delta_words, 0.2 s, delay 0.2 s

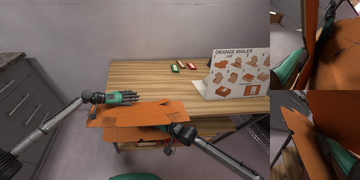R 84 557 265, -29 92 28, -65 -40 64, 30, tips 56 104 74, 27 143 97, 4 154 101, -18 145 97, -40 123 85. L -62 515 369, 40 89 24, -89 43 -12, 25, tips 53 -108 69, 27 -144 97, 5 -153 102, -17 -145 97, -40 -121 88. Base. Head -4 38. Camera 1286, 1 72 70, 100 -1 0

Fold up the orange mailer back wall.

R right 3 down 11 near 2 tipnear 3 tipright 2 close 16t500500500i498495505m501489511r501493507l500500500 L down 8 tipaway 1 tipleft 2 open 9t508509511i500500500m500500500r499499500l499498497 B500500500
